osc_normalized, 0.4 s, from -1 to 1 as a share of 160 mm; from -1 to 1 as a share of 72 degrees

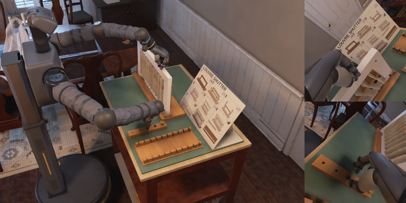R 478 -319 75, 0 0 -100, 3 100 0, 22, tips 15 29 124, 24 66 125, 6 65 125, -10 40 66, -22 39 60. L 629 -174 318, 1 -1 -100, -91 40 -2, 0, tips 9 -43 123, 19 -45 124, 6 -44 67, -10 -41 59, -22 -40 54. Base. Camera 47 -1435 1191, 30 72 -63, 92 -39 -1

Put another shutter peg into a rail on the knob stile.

[0.001, 0.000, -0.137, -0.002, 0.001, -0.005, 0.54, 0.000, 0.000, 0.000, 0.000, 0.000, 0.000, 0.000, 0.000, 0.000, 0.000, 0.000, 0.000, 0.000, 0.000, 0.000, 0.000, 0.000, 0.000, 0.000, 0.000, 0.000, 1.00, 0.000, 0.000, 0.000, 0.000, 0.000, 0.000, 0.000, 0.000, 0.000, 0.000, 0.000, 0.000, 0.000, 0.000, 0.000, 0.000, 0.000, 0.000]
